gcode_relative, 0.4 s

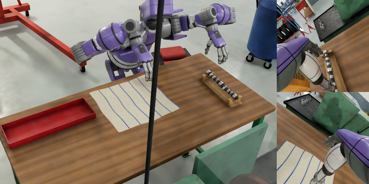R 456 -266 1099, 0 0 -100, 100 0 0, 96, tips 15 -12 123, 21 106 124, 4 106 125, -13 107 122. L 504 130 1087, 0 0 -100, -100 -4 0, 90, tips 15 6 124, 21 -99 126, 4 -100 125, -12 -100 122. Base. Camera 1605 -1065 2065, -66 44 -62, 53 85 4

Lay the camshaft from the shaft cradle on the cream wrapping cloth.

T2 G91 G1 X8.2 Y6.4 Z-15.8 A-0.8 B-0.7 C14.3 S54.3
T2 M100 (thumb) 0.2 -14.1 0.4
T2 M100 (index) -0.1 14.5 0.5
T2 M100 (middle) 0.1 14.1 0.0
T2 M100 (ring) 0.1 14.4 0.1
